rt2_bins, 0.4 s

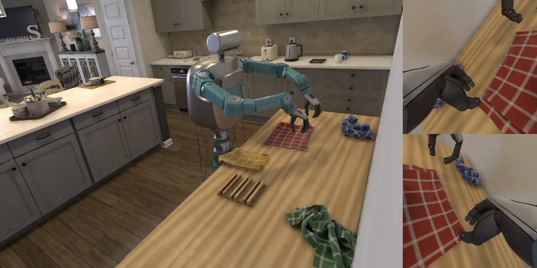R 562 -67 965, -4 -2 -100, 82 57 -5, 29, tips 15 25 124, 21 69 125, 4 69 125. L 566 182 963, -5 2 -100, -95 29 6, 29, tips 15 -25 124, 21 -68 125, 4 -69 126. Base. Camera 928 -1404 1616, -56 71 -43, 81 58 -11

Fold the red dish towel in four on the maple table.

0 107 135 138 131 119 167 179 128 128 128 128 128 128 128 128 128 122 118 138 125 119 80 179 128 128 128 128 128 128 128 128 128 128 128 128
